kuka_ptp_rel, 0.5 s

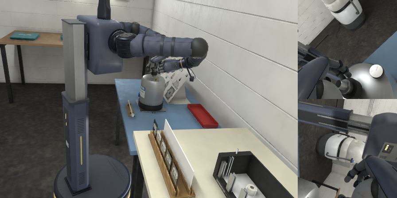R joints 102 50 -124 100 -15 73 -1, 400 -106 1043, 3 87 -50, -100 4 0, 15, tips 15 25 124, 16 68 125, 6 43 75, -10 40 66, -21 39 59. L joints 89 7 -101 74 115 -109 -143, 457 37 990, -1 -2 -100, 86 -51 0, 49, tips 15 -14 125, 24 -79 125, 6 -79 125, -10 -40 66, -22 -39 60. Torso joints 749. Base. Camera -510 -1206 1502, 55 72 -42, 82 -56 10

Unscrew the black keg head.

R: PTP_REL {A1 0.18, A2 0.09, A3 0.03, A4 0.02, A5 0.07, A6 0.16, A7 0.10}
R: GRIP(15.6)
L: PTP_REL {A1 2.68, A2 -2.40, A3 -3.36, A4 3.72, A5 -5.21, A6 -1.55, A7 -14.34}
L: GRIP(49.5)
SET_torso({t1 -1.7})
